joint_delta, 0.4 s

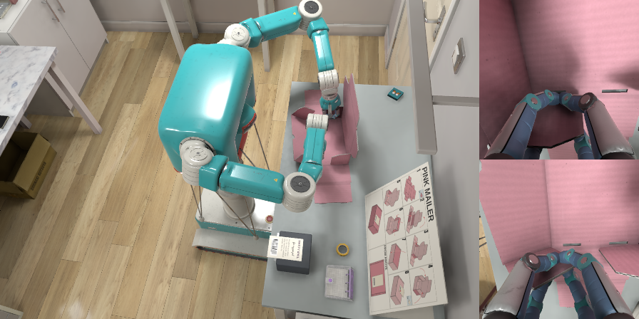R joints 83 26 -81 100 -96 82 -53, 379 -18 857, -2 0 -100, 80 -60 -2, 0, tips 0 -6 122, 7 0 123, 0 7 122, -10 0 123. L joints 73 57 -83 114 -108 73 -54, 426 215 826, 12 1 -99, -63 -77 -8, 3, tips 0 7 123, 6 0 122, 0 -9 122, -7 0 122. Torso joints 415. Base. Camera 425 -821 2160, -21 49 -85, 97 21 -12

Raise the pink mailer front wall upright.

R475468492395521487423499t500518487i473500479m500475481r527500481 L497493493510457492515497t500482488i474500479m500526481r525500480 T499 B500500500
